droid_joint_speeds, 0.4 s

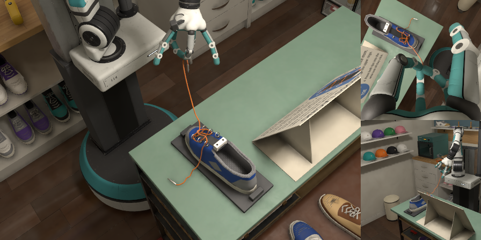R joints -29 -13 118 -29 76 -115, 435 75 282, 24 -41 -88, -83 39 -40, 0, tips 0 -7 135, 89 -29 145, 7 6 133, -5 4 135, -90 -29 145. Torso joints 614. Base. Camera 1087 -420 1114, -48 33 -81, 66 75 -8

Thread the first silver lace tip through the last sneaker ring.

[-0.02, 0.02, 0.00, 0.00, -0.04, 0.05, 1.00, 0.000, 0.000, 0.000, 0.000, 0.000, 0.000, 0.000, 0.000, 0.000, 0.000, 0.000, 0.000, 0.000, 0.000, 0.000, 0.000, 0.000, 0.000, 0.000]
